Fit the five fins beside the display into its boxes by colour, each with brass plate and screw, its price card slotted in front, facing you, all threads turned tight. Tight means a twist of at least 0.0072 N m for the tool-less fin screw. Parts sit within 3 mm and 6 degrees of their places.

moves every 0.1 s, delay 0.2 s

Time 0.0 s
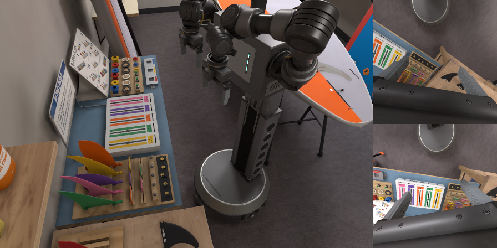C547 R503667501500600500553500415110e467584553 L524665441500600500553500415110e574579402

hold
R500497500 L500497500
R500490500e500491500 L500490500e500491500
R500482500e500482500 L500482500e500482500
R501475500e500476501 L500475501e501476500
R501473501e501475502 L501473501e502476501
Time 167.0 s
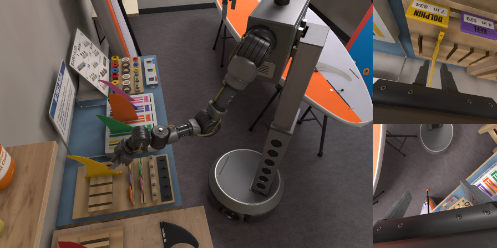C547 R550651577500600500454500411110e578568635 L410755425433573489516500401026e519722459

L477522496
L484516497
L490510498
L496504499
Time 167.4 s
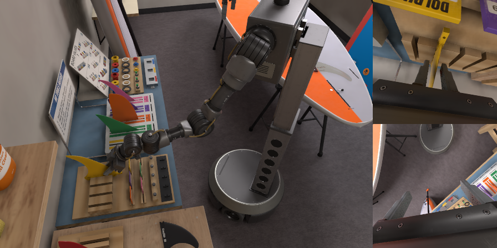C547 R550651577500600500454500411110e578568635 L401764423433573489516500401026e511717455

L499501500
hold
hold
L500500500501500500474
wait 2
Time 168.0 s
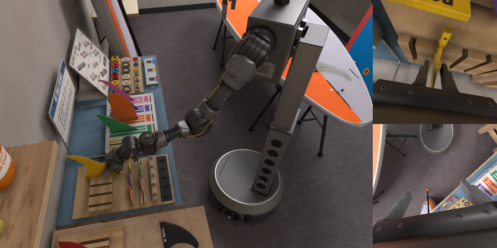C547 R550651577500600500454500411110e578568635 L400765423433573489516500401026e510716454

hold
hold
hold
hold
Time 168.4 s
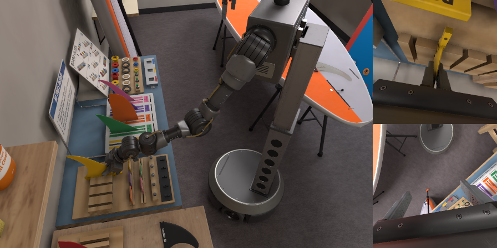C547 R550651577500600500454500411110e578568635 L400765423433573489516500401008e510716454

hold
L500488500
L501476500e501501506
L505463501
L513461503
L530471506
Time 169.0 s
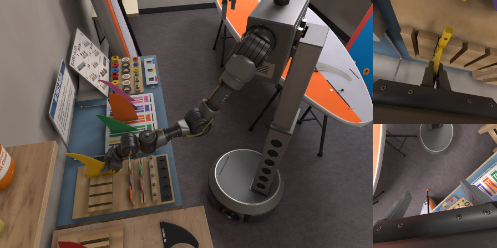C547 R550651577500600500454500411110e578568635 L400757423433573489516501401008e510717456

L546485508
L557496510
L559498510
L558499513
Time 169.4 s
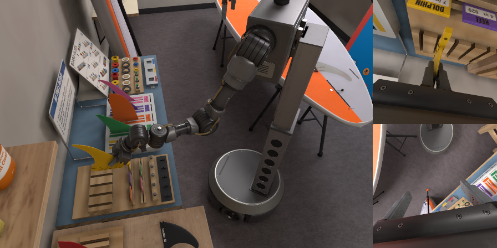C547 R550651577500600500454500411110e578568635 L414749425433573489516501401008e518722461

L554500518500500499500
L540501528500500498500
L523500536500500497500
L507501543502500496500
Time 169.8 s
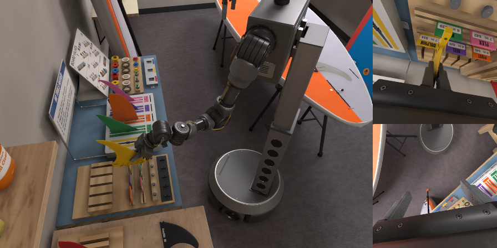C547 R550651577500600500454500411110e578568635 L436749431433574489516500401008e533729474

L498501546504500495500
L495502550508500492500
L495502553511501490500
L495501553514502489500
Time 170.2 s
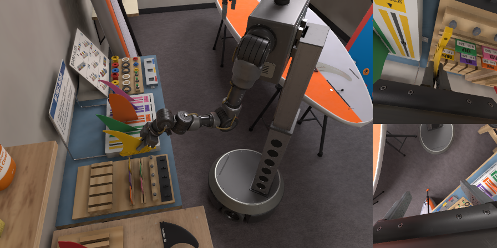C547 R550651577500600500454500411110e578568635 L439749448438578492517503401008e543731474

L496501546513502490500
L498504531510501493500
L500508515505501496500
L501506504
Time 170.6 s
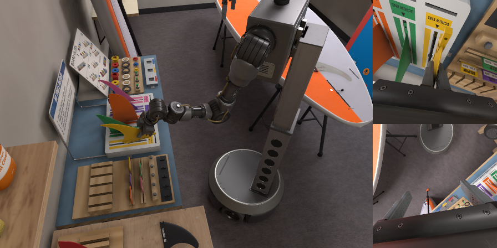C547 R550651577500600500454500411110e578568635 L437750468450586507516518403008e536728485

hold
hold
hold
hold
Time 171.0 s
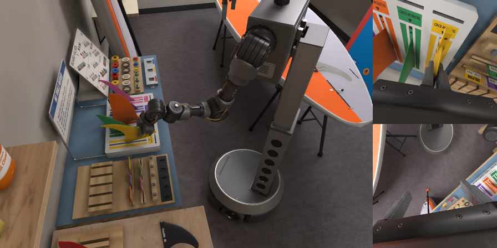C547 R550651577500600500454500411110e578568635 L437752470452587510516520403008e534727488

L500501500
L500503499
L501504498
hold
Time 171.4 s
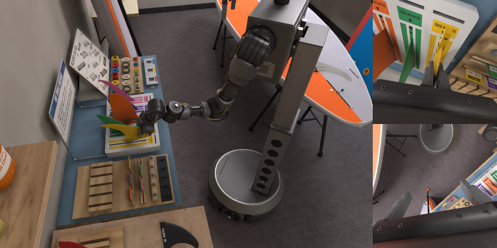C547 R550651577500600500454500411110e578568635 L437752470452587510516520403008e534727488

L500501499
L500500499
hold
L501499499499500501500
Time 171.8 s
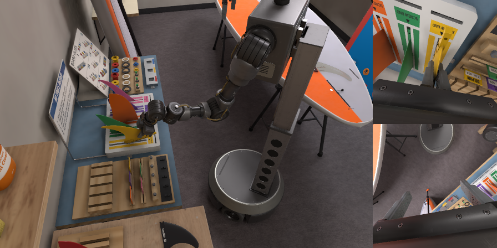C547 R550651577500600500454500411110e578568635 L437754470452587510516520403008e534728488

L500500499497500500500
L500501501495500500500
L499501503492500499500
L499501506490500498500
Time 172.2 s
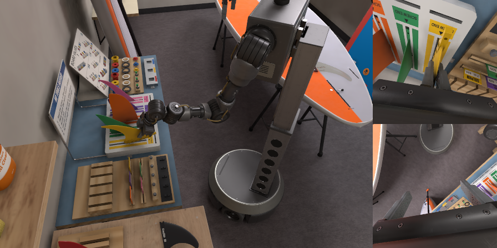C547 R550651577500600500454500411110e578568635 L437754469452588508516517403008e535728486

L499501507490500498500
L499502507491500498500
L500503504494501499500
L500502502
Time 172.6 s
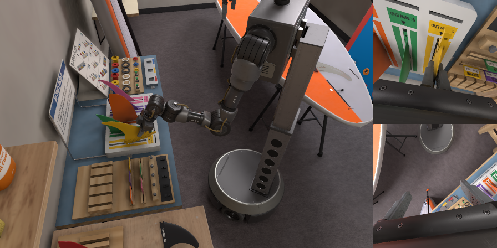C547 R550651577500600500454500411110e578568635 L437754472454589495517504402008e536729466

hold
hold
L500501500501500499500
hold
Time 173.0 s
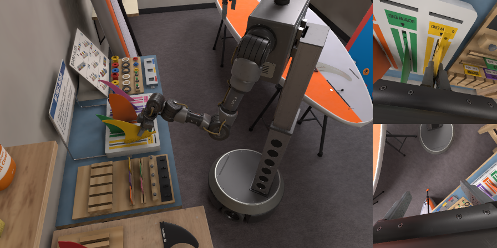C547 R550651577500600500454500411110e578568635 L437754472454588492516499401008e535728459

hold
L500497501
L500494500501500498500
L499491499503500499500
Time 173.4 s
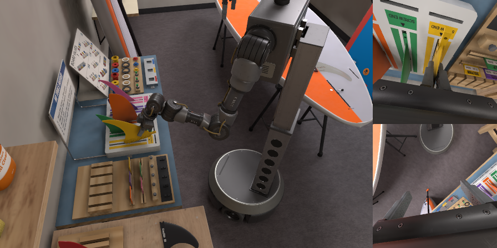C547 R550651577500600500454500411110e578568635 L437754472454588492517500401008e535728460

L500492498506500500500
L501496497509500501500
L502498495510500502500
L501498495509499502500
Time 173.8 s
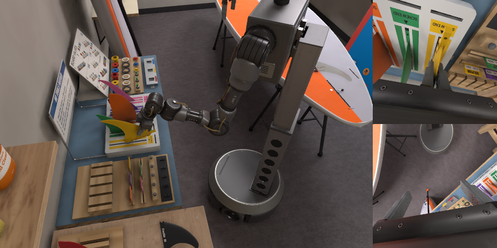C547 R550651577500600500454500411110e578568635 L437752472456590498516506401008e535729466

L501499496508499502500
L501500497505500501500
L501501499
hold
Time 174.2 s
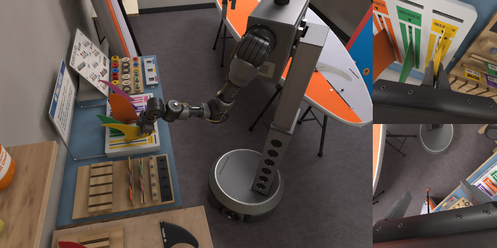C547 R550651577500600500454500411110e578568635 L437752470453588510516519403008e534728484

hold
hold
hold
hold
L500501500
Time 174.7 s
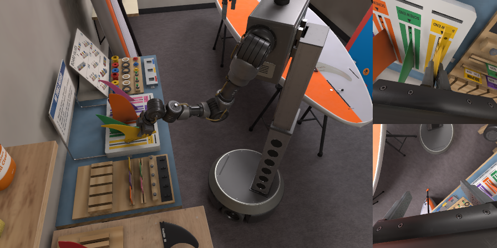C547 R550651577500600500454500411110e578568635 L437752470454588510516519403008e534728487

L500503501
L501504500
L501503500
hold
L500500499
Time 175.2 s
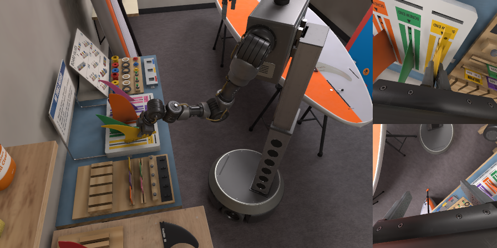C547 R550651577500600500454500411110e578568635 L437753470453588510516519403008e534728487

L500500498
L500500498
L500500499498500500500
L500500501496500500500
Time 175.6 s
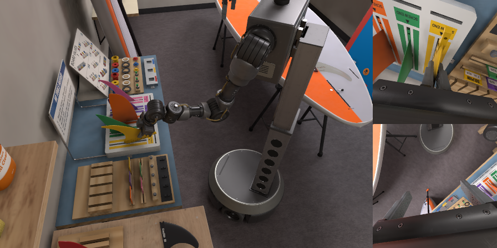C547 R550651577500600500454500411110e578568635 L437754470454588510516519403008e534728487

L500501504492500499500
L499500507490500498500
L498501507489501498500
L499502506491501498500
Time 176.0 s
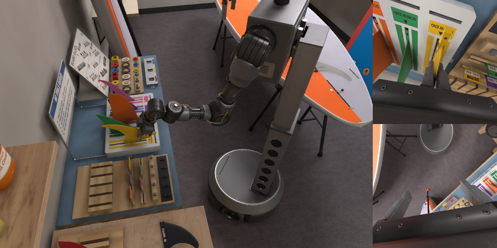C547 R550651577500600500454500411110e578568635 L437754470454589505516514402008e536729479

L500503504494500499500
hold
hold
hold
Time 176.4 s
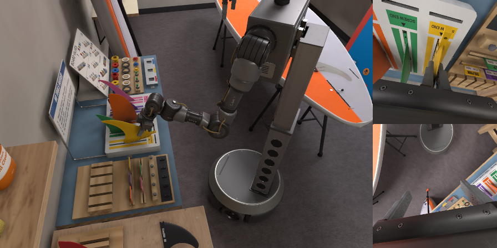C547 R550651577500600500454500411110e578568635 L437754472456589492516500401008e534728461

hold
L500497500
L500493500501500498500
L500491500504500499500
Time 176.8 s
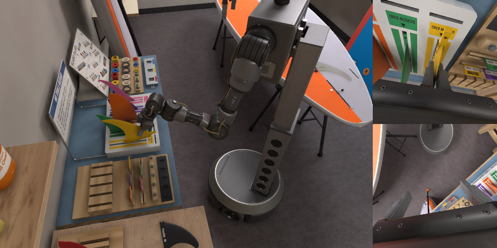C547 R550651577500600500454500411110e578568635 L437754472455589492517499401008e534728460

L500492498506500500500
L501496497509500501500
L501497495510500502500
L501499495510500502500
